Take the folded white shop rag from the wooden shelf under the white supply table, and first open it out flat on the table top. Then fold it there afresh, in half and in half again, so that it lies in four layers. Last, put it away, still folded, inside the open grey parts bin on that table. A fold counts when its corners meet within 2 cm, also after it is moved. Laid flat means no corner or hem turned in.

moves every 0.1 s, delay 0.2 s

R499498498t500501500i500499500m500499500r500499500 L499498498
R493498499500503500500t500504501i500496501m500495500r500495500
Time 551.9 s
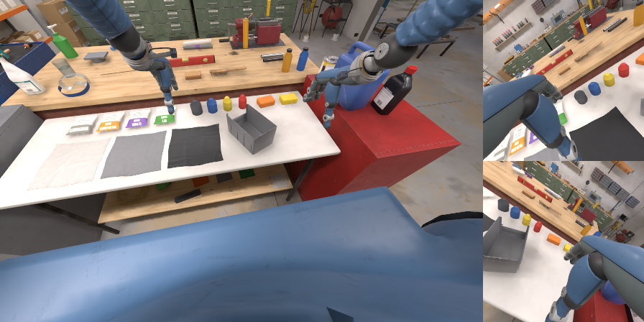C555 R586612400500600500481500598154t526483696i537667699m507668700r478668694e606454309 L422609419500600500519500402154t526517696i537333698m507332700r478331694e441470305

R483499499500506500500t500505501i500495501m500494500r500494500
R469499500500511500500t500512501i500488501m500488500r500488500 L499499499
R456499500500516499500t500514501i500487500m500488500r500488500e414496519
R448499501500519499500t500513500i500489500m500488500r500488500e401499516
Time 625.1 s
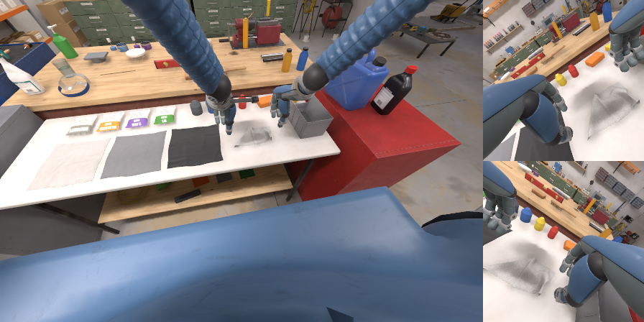C555 R549636414500600500481500598049t526538698i537612700m507612699r478613694e600479335 L486637402500600500514500401049t527462698i537388699m507388699r478387694e455482311

L510513496501522499500t499500500m500502500r500501500e452527521
L510514496501522499500t500498500m499500500e459528518
L510514496501523498500t500500501i500501500m500501500
L510514497500523498500t500498500
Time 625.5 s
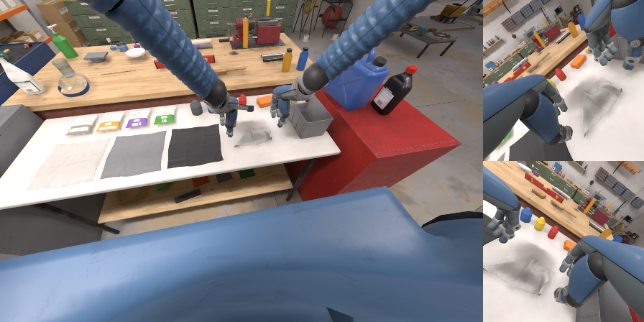C555 R549636414500600500481500598049t526538698i537612700m507612699r478613694e600479335 L490642401499600500490500400045t527460698i537389699m507389699r478388694e441487316

L510513497500523498500t499500500m500502500r500501500
L510513497500522499500t500500499
L510513497501522499500i500499500m500499500r500501500
L510513496501522499500t500497500i500501500m500499500
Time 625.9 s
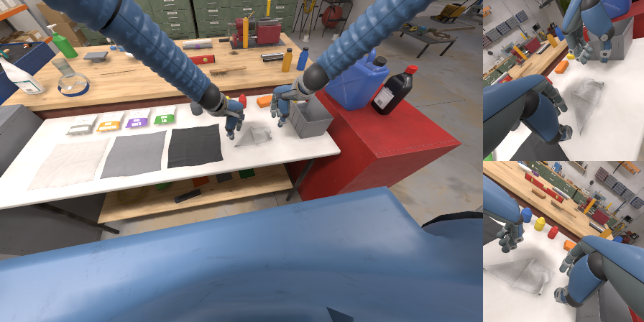C555 R549636414500600500481500598049t526538698i537612700m507612699r478613694e601479335 L494646401500600500464500407043t526459698i537390699m507390699r478389693e431494320

L510513497501522499500t500499500m500501500r500501500
L509512497501522499500t500499500m500501500
L507512497501521499500t500501500m500502500
L506514497501516499500t500497500i500501500m500499500
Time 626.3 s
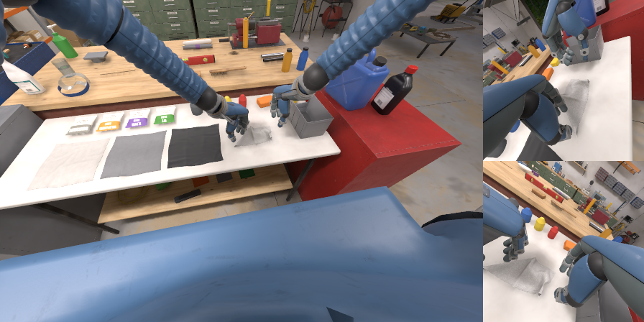C555 R549636414500600500481500598049t526538698i537612700m507612699r478613694e601479335 L497651400500600500441500419041t526458698i537391699m507390699r478390693e427500323

L506517497500511499500t501493499i500503500m500501500
L504517498t501491498i500504499m500501499
L502515498t500503500i500499500m500501500
L500509498
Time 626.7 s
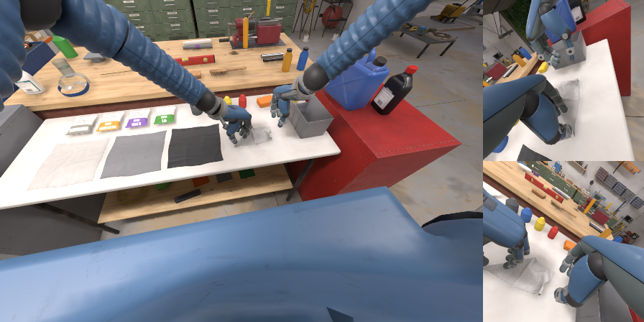C555 R549636414500600500481500598049t526538698i537612700m507612699r478613694e601479335 L500657400500600500427500431036t527454697i537393699m507391699r478391693e425507325

Lt499507502i500498501
hold
Lt500499500r500505500
Lt500495499i500503500m500502500r500506500
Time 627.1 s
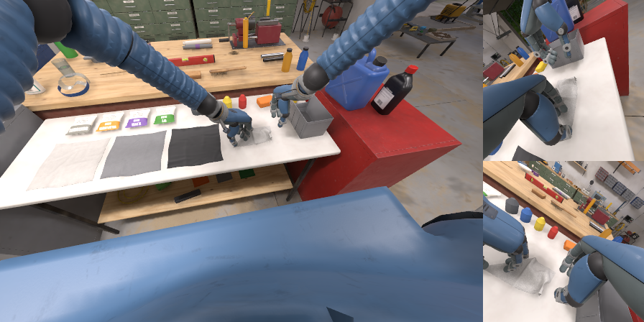C555 R549636414500600500481500598049t526538698i537612700m507612699r478613694e601479335 L500660400501600500427501432041t526458698i537392700m507392699r478391693e425512326

Lt500496499i500502499r500506500
Lt500498500i500501500
hold
L499501499t500501500
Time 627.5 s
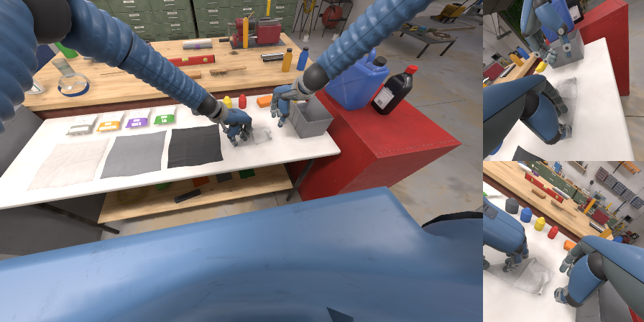C555 R549636414500600500481500598049t526538698i537612700m507612699r478613694e600479335 L500660400501600500427501432035t527455697i537394699m507393699r478397693e424512326

L499505498t500501500
L499507498r499501500
hold
Lr500501500
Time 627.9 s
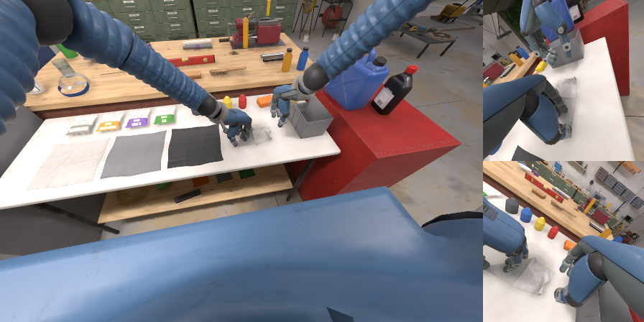C555 R549636414500600500481500598049t526538698i537612700m507612699r478613694e600479335 L500661400501600500427501432036t526455697i537393700m507393699r478397693e424512326

hold
L500500498t500496500i500503500m500502500
Lt501487497i500507498m500504499
Lt502479495i500512497m500506498
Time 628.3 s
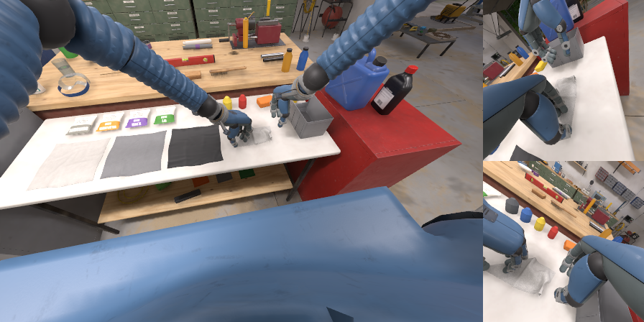C555 R549636414500600500481500598049t526538698i537612700m507612699r478613694e600479335 L500662400501600500427501432036t526455697i537394700m507393699r478398693e424514327

Lt502479494i500512497m500507498r500501500
Lr500502500
Lt500493498i500505499m500504500r500503500
Lt500496499i500504499m500503500r500503500
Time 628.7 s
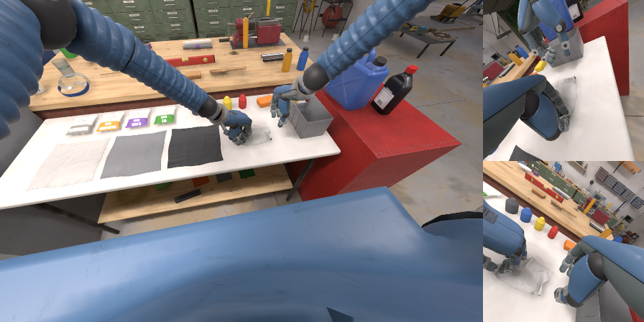C555 R549636414500600500481500598049t526538698i537612700m507612699r478613694e600479335 L500663400501600500427501432005t528434692i536406697m507401697r478399693e424514327

Lt500496499m500503500r500503500
Lt501495499i500505499m500503500r500503500
Lt501494499i500506499m500503500
Lm500503500r500502500
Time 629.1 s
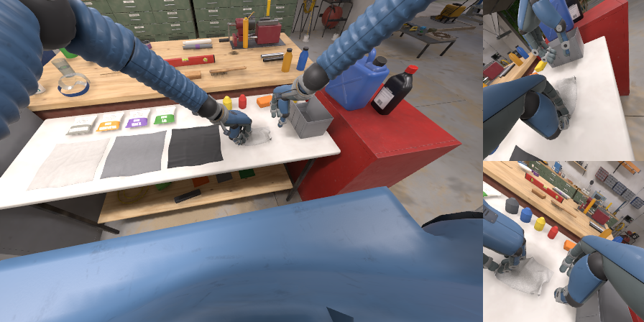C555 R549636414500600500481500598049t526538698i537612700m507612699r478613694e600479335 L500663400501600500427501432001t528432692i537407697m507404697r478402693e424514327

Lt500493498i500508498m500503499r500503500
Lt500492498i500509498m500503500r500503500
Lr500503500
R500498498 L499497499t501491497i499509497m500502500
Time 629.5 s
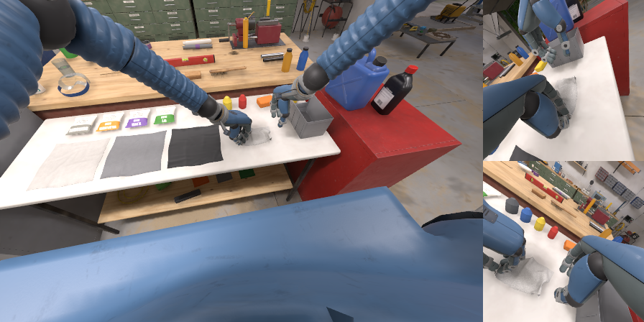C555 R549636414500600500481500598049t526538698i537612700m507612699r478613694e600479335 L500663400501600500427501432000t528432693i537407698m507408697r478406693e424514327

R501496499 L499494499t501490497i499510497m500503500r500503500
R503494499 L499490499
R506491500 L499484498i500511497
R509488500 L499478498t501489496i500512496m500502499r500502500
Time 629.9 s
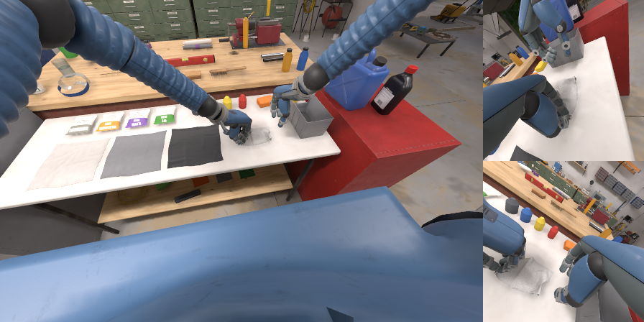C555 R550636414500600500481500598049t526538698i537612700m507612699r478613694e601479335 L500662400501600501427501432000t528431694i537407699m507411697r478409693e424514327

R513486500 L501471499i500513496m500502499
R518484501 L502464501t501488496m500502499
R523484500 L505457503
R527482501 L506452504r500501500
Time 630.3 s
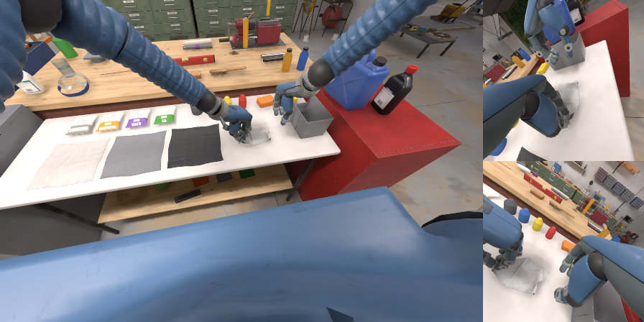C555 R553632414500600500481500598049t526538698i537612700m507612699r478613694e602476332 L501655400501600501427501432000t527431694i537408699m507413697r478411693e424508325

R528482501 L507449504t501488496i499513496m500502500
R528482501 L507449505
R527483500 L508449506t501487496e535469484
R526483500 L508449509i499514495r500501500e537473484
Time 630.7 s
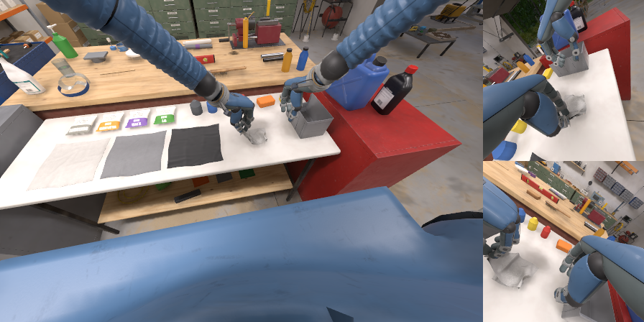C555 R560628415500600500481500598048t526538698i537612700m507612699r478613694e606473328 L502641401501600501427501432000t528431694i537408699m507413697r478412693e429496321

R525485499 L510449511t502486495m500502499r500502500e539476484
R523486500 L511450513500499500500i499515495e541480484
R520489499 L513450515500498500500e543485485
R517490499 L514451517500496501500e542490486
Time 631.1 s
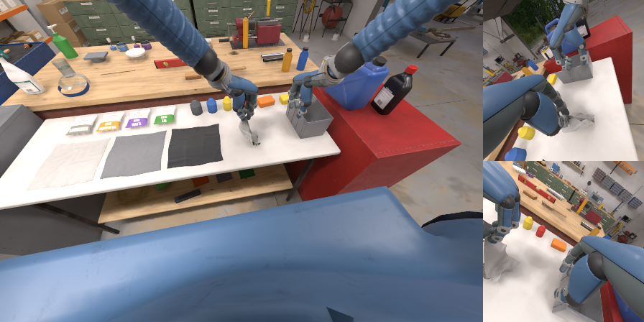C555 R570622416500600500480500598048t526538698i537612700m507612699r478613694e610469323 L506623405501600501427501432000t527430695i537407700m507414697r478414693e438484315

R516491497 L516451520500496501500e536495490
R515491497 L516452522501496501500t502486495m501503500e529500494
R513492497 L517453523501496500500e522504498
R513493497 L516453523501495500500e517508501
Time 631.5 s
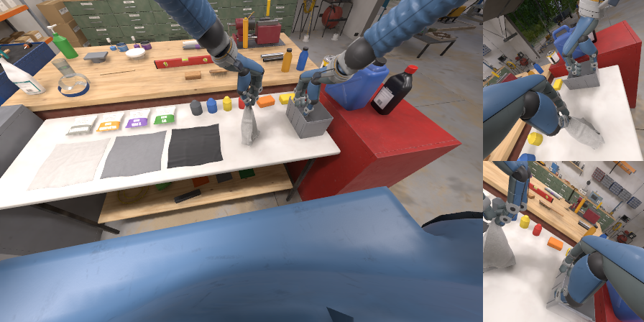C555 R576620416500600500481500598048t526538698i537612700m507612699r478613694e612467320 L511607411501600500429500429000t527431695i537408700m507414697r478414693e450478309

R512493498 L516454523501495500500t502485495i499516495r500501500e514511504
R512493498 L517453523501496500500t502485494m500503498e511514506
R513492498 L517453523501496500500e509517509
R512493497 L516456522501496500500t502484494i500517494m500504498r500501500e507519512
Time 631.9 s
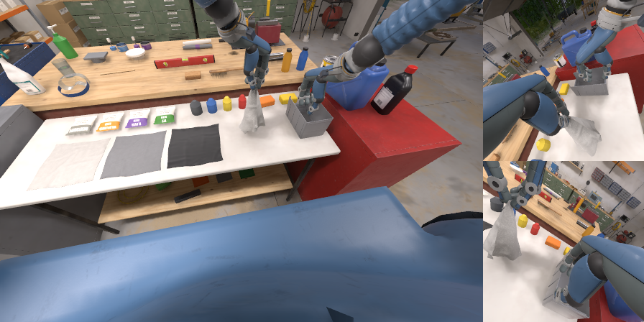C555 R581618415500600500481500598048t526538698i537612700m507612699r478613694e614466318 L517592420500600500433500426000t527431695i537408700m508414698r478415693e456477307

R510494497 L513463518e504520513
R507495497 L509473513501497499500e502519513
L504484506
Li498516494
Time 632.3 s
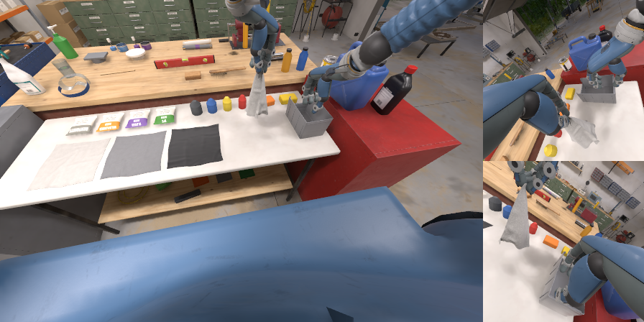C555 R585616415500600501481499598048t526538698i537612700m507612699r478613694e615465316 L522579427499600499436499423000t528431695i538408700m507416697r478416693e458480308

hold
R499498499
hold
hold
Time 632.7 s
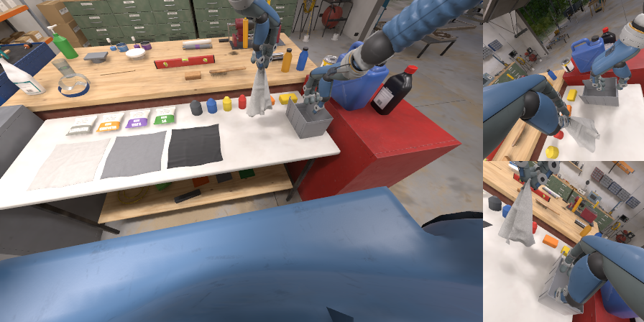C555 R585616415500600500481500598048t526538698i537612700m507612699r478613694e616465315 L523576428500600500437500422000t527431695i537408700m507416697r478416693e458480308

hold
hold
hold
hold
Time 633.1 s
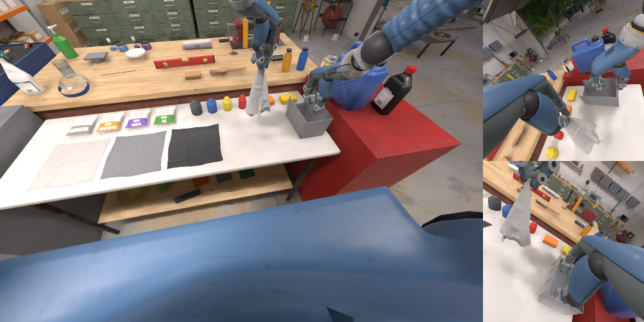C555 R585616415500600500481500598048t526538698i537612700m507612699r478613694e615465315 L523577428500600500437500422000t527431695i537408700m507416697r478416693e458480308

hold
hold
hold
hold
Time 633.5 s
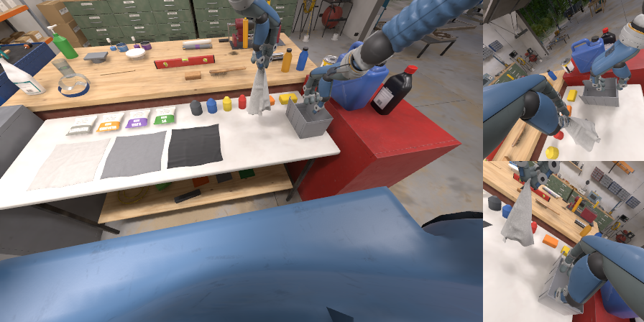C555 R585616415500600500481500598048t526538698i537612700m507612699r478613694e615465316 L523576428500600500437500422000t527431695i537408700m507416697r478416693e458480308

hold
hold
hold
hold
